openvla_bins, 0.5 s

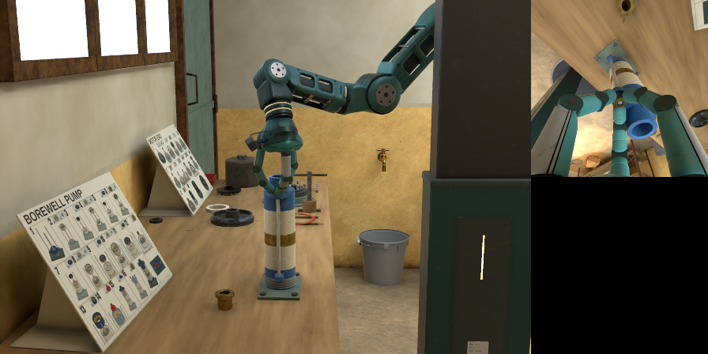R 27 24 1443, -4 94 34, -31 -34 89, 14, tips 0 -14 152, 12 7 152, -15 9 152. Base. Camera 565, -2 -98 -20

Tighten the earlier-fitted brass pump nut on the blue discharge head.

128 128 128 129 179 138 18 128 132 126 123 126 124 133 125 124 128 128 128
